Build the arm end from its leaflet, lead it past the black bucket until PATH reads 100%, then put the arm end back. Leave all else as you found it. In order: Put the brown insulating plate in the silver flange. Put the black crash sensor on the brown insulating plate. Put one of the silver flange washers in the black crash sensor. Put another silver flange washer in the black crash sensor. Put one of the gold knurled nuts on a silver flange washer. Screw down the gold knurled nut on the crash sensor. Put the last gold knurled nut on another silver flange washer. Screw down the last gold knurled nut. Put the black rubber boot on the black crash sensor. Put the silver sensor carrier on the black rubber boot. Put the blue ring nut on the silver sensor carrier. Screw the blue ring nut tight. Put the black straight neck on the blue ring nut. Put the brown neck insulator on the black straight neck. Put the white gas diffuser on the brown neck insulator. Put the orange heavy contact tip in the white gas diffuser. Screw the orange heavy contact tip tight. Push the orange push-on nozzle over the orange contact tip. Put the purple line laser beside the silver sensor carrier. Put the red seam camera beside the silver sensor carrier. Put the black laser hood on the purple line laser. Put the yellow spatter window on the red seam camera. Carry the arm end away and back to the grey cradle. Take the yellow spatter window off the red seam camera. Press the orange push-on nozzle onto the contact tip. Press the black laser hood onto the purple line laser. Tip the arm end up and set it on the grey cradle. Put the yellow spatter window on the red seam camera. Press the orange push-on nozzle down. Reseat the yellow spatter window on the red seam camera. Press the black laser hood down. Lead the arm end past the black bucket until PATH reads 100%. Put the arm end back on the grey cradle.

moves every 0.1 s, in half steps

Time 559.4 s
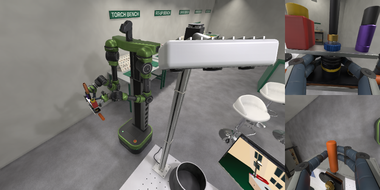C536 R372679474463587468564548560017t500483645i512517645m488517646e419697567 L394668447427511432432498573039t500526644i512469646m488470646e518697514

B564499500
B566499500
B568499500
B569499500
B569498500
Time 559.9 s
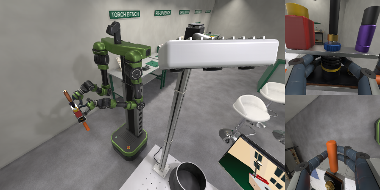C536 R350679448463587468564548560017t500483645i512517645m488517646e398697541 L372668421427511432432498573039t500526644i512469646m488470646e496697488

B569498500
B570498500
B570499499
B570499499
B569499500
